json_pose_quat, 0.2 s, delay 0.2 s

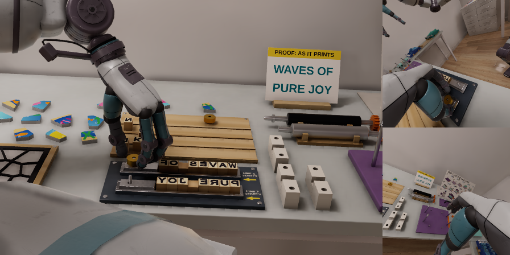R 774 -385 313, 0 0 -100, 100 0 0, 119, tips 21 -14 152, 30 130 154, 6 130 155. L 738 103 49, 1 0 -100, 17 98 0, 33, tips 21 -31 153, 34 -84 154, 9 -85 154. Camera 26 -273 502, 84 32 -45, 37 -93 5
{"right": {"position": [0.774, -0.385, 0.313], "rotation": [0.000, 0.707, 0.707, 0.000], "gripper": 0.119, "thumb": [0.021, -0.014, 0.152], "index": [0.030, 0.130, 0.154], "middle": [0.006, 0.130, 0.155]}, "left": {"position": [0.738, 0.103, 0.049], "rotation": [0.005, 0.087, 0.996, -0.001], "gripper": 0.033, "thumb": [0.021, -0.031, 0.153], "index": [0.034, -0.084, 0.154], "middle": [0.009, -0.085, 0.154]}}

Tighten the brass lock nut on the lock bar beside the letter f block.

{"right": {"position": [0.774, -0.386, 0.313]}, "left": {"position": [0.738, 0.103, 0.042], "thumb": [0.022, -0.031, 0.153], "index": [0.033, -0.084, 0.155], "middle": [0.009, -0.085, 0.155]}}
